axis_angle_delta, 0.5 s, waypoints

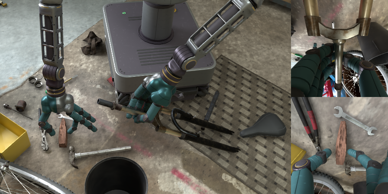R 419 -565 43, 24 -4 -97, 0 100 -4, 57, tips 0 -44 231, 37 164 207, 0 42 234, -37 164 207. L 570 -211 290, 9 -50 -86, 99 -1 11, 0, tips 0 12 231, 37 -5 233, 0 -11 235, -37 -4 234. Camera 1372 -420 1402, -62 18 -76, 20 98 7

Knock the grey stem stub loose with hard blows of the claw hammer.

right position: -1.4 0.9 5.6; rotation: 0.29 0.11 -0.95 1.9; thumb: 0.0 0.1 0.0; index: 0.0 0.0 0.0; middle: 0.0 0.1 0.0; ring: 0.0 -0.1 0.1
left position: 0.0 0.1 0.4; rotation: -0.38 0.52 0.77 0.2; thumb: 0.0 -1.8 -0.8; index: 0.0 0.5 -0.2; middle: 0.0 1.1 -0.5; ring: 0.0 1.0 -0.5
